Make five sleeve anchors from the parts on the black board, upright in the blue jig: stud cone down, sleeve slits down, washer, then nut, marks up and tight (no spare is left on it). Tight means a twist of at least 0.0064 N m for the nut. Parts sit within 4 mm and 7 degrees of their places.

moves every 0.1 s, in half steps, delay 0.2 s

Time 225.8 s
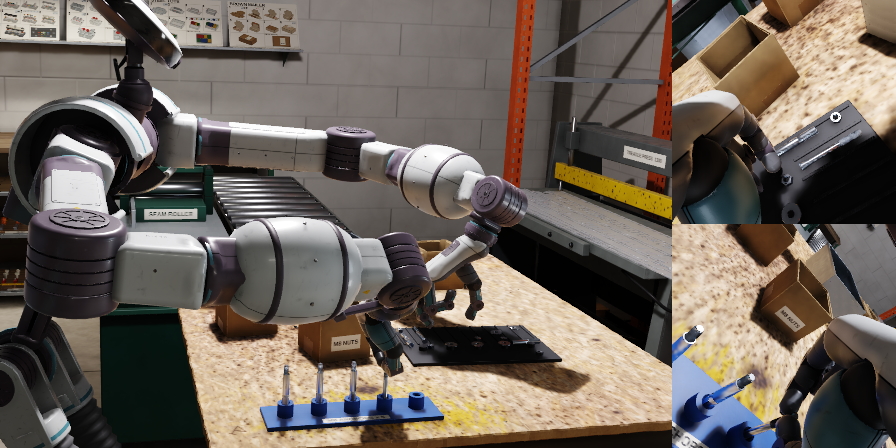C512 R525634594525595517475489596000t524546633i527568635m509556579e422572515 L561636671517598503597483519042t522484646i522400648m509445593e509569754

Rt501505498i501495498
Rt500501500i500499500
Rt500499500i500501500
hold
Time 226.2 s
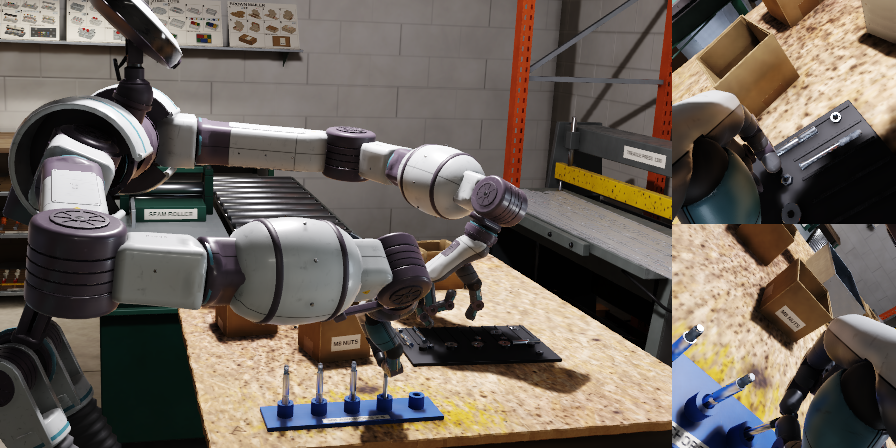C512 R525634594525595517475489596000t524546633i527568636m509556579e422572515 L561636671517598503597483519042t522484646i522400648m509445593e509569754

Rt500499499i500501499
Rt500499500i500501500
Rt500496500i499504500
Rt500494500i499507500m500499505
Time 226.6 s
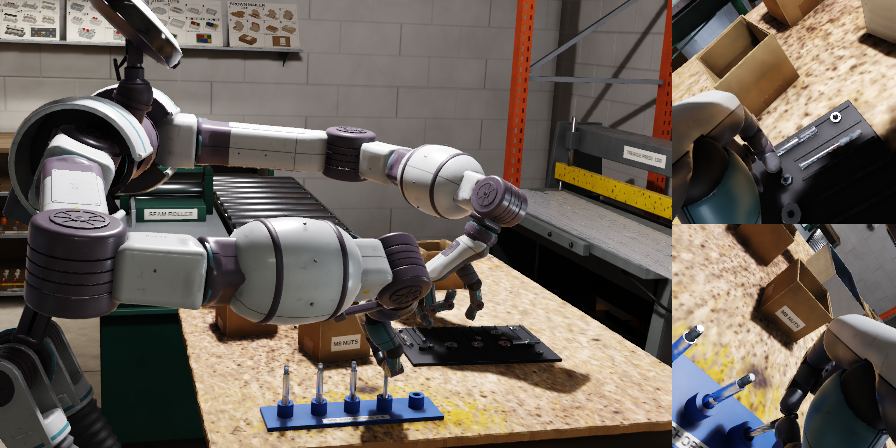C512 R525634594525595517475489596000t524544633i527570635m509556579e422572515 L561636671517598503597483519042t522484646i522400648m509445593e509569754

Rm500498509
Rt500498501m500498509
Rm500500507
Rm500500505
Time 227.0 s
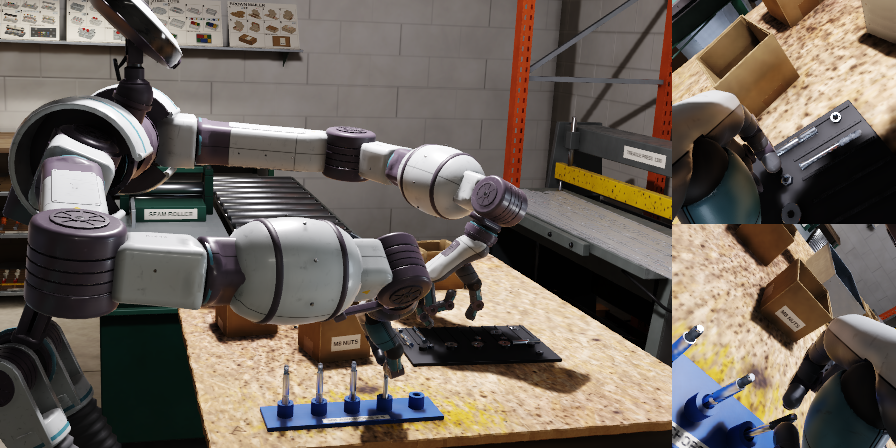C512 R525634594525595517475489596006t524539633i526577635m509554587e422572515 L561636671517598503597483519042t522484646i522400648m509445593e509569754

hold
R500498500m500500502
hold
R500494500
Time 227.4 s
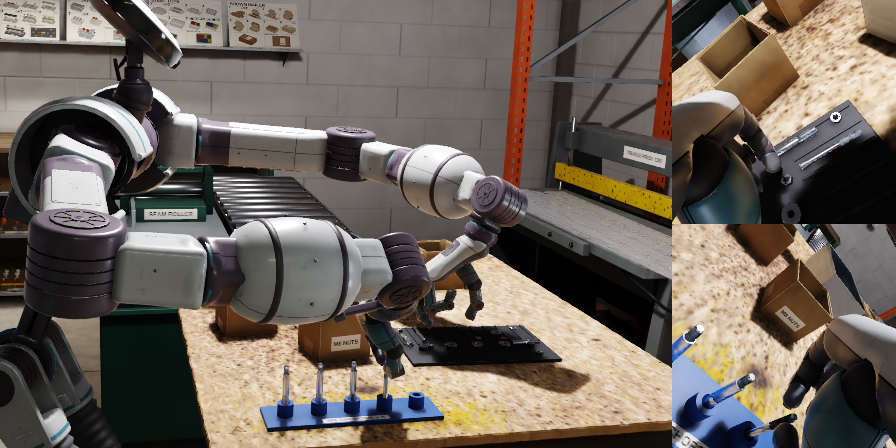C512 R525634594524595517475489596006t524539634i526577635m509554592e422572515 L561636671517598503597483519042t522484646i522400648m509445593e509569754

R500486500
R500468500m500500501e499486499
R500460500
R500472500
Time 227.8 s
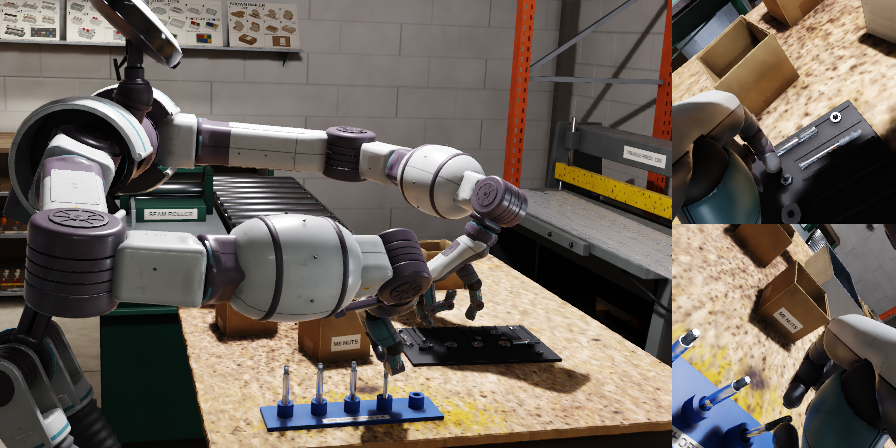C512 R525632594524595517475489596006t524539634i526577635m509554592e422572515 L561636671517598503597483519042t522484646i522400648m509445593e509569754

hold
R500500500
hold
L500506500
